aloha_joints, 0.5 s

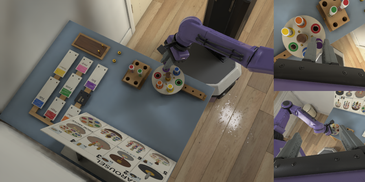R joints 144 63 85 122 121 70 -5, 356 -66 583, 24 75 -61, 83 -49 -27, 94. L joints 77 50 76 128 24 77 45, 427 102 113, 38 -16 -91, -37 -93 0, 19. Torso joints 808. Camera 775 455 1137, -17 -31 -93, -75 66 -9
[1.348, 0.870, 1.327, 2.228, 0.418, 1.350, 0.788, 0.20, 2.506, 1.105, 1.477, 2.129, 2.104, 1.225, -0.095, 1.00, 0.808]

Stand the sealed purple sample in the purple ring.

[1.307, 0.853, 1.303, 2.189, 0.376, 1.308, 0.817, 0.00, 2.505, 1.105, 1.476, 2.128, 2.105, 1.225, -0.096, 1.00, 0.808]
